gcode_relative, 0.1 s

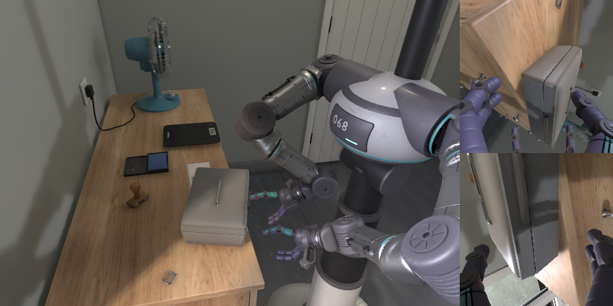R 252 -90 72, 72 -41 -56, -49 28 -83, 83, tips 0 -47 97, 8 47 97, -8 47 97. L 292 29 82, 60 -61 -51, 36 -37 86, 60, tips 0 36 96, 8 -35 97, -8 -35 97. Camera 586 413 642, -36 -75 -55, -90 43 0

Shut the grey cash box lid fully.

T1 G91 G1 X0.0 Y1.5 Z0.3
T2 G91 G1 X0.0 Y0.0 Z0.0 A0.0 B0.0 C0.0 S60.2
